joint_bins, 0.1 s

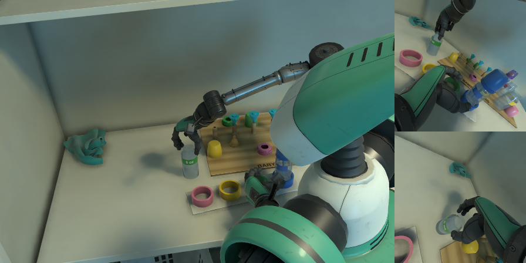R joints 111 46 -116 101 62 -52 61, 587 -163 115, 2 -4 -100, 99 11 1, 49, tips 15 14 124, 24 78 125, 6 79 126, -10 40 62, -21 39 56. L joints 18 13 -71 115 -25 -41 118, 319 -231 82, 5 -94 -34, -100 -5 0, 66, tips 15 -6 125, 24 -87 126, 6 -88 126, -10 -41 66, -22 -39 60. Torso joints 254. Base. Camera -126 545 883, 56 -60 -57, -76 -65 -6

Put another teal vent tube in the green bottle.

130 131 129 129 131 126 124 137 128 128 128 128 128 128 128 128 128 128 128 129 128 128 129 129 129 131 129 131 127 127 197 128 128 128 128 128 128 128 128 128 128 128 128 128 128 128 128 128 128 128
